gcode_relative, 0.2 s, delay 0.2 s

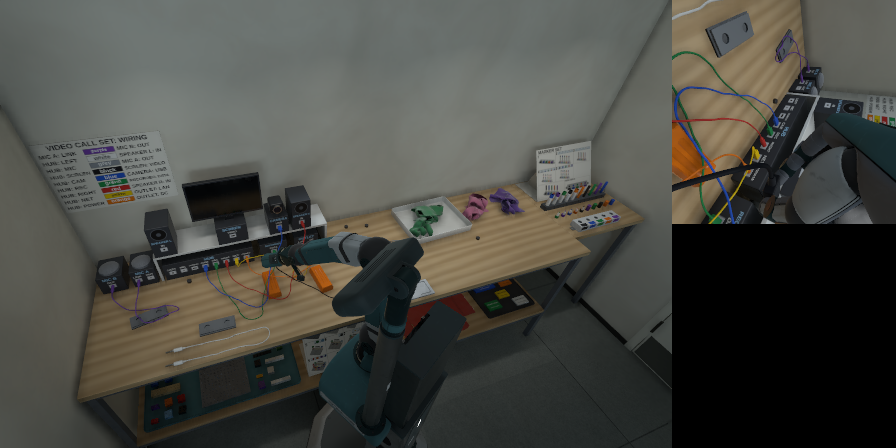R 566 -9 228, 48 -53 -70, 67 74 -10, 8, tips 15 29 124, 16 60 126, 7 45 63. Base. Camera -243 586 1282, 49 -58 -66, -74 -67 3

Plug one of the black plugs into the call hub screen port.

G91 G1 X23.9 Y40.1 Z-7.3 A-0.9 B-2.2 C4.2 S0.0
